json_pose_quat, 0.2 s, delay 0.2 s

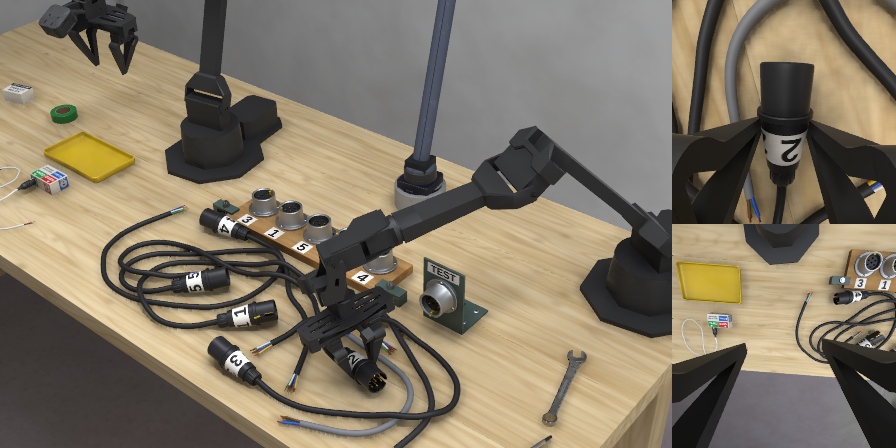R 300 -471 320, -3 -2 -100, 1 100 -2, 66. L 471 155 23, -3 18 -98, 90 -43 -11, 35. Camera 1398 772 1069, -67 -47 -57, -55 84 -5
{"right": {"position": [0.300, -0.471, 0.320], "rotation": [0.013, -0.007, -1.000, 0.011], "gripper": 0.066}, "left": {"position": [0.471, 0.155, 0.023], "rotation": [0.087, -0.844, -0.528, -0.035], "gripper": 0.035}}

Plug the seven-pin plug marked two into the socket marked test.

{"right": {"rotation": [0.014, -0.007, -1.000, 0.011]}, "left": {"position": [0.469, 0.158, 0.051], "rotation": [0.069, -0.797, -0.599, -0.035], "gripper": 0.031}}
